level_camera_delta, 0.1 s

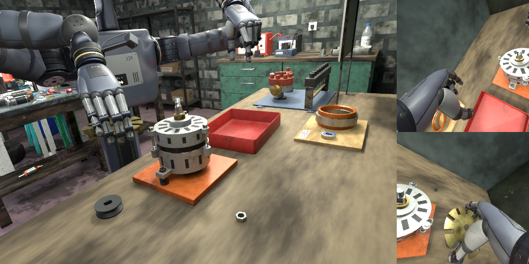R -181 169 479, 2 100 -3, 50 -3 -86, 96, tips 15 -17 119, 21 108 122, 4 106 125, -13 105 122, -28 104 102. L 108 72 709, 0 100 0, -40 0 92, 45, tips 15 -6 125, 15 -87 125, 6 -44 74, -10 -40 66, -21 -39 60. Camera 345, -3 37 93, 100 9 0

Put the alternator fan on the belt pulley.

R481537485499498501499t498505501i499494502m501495501r501495501l500500500 L500500500t500500500i500500500m500500500r500499500l501500500
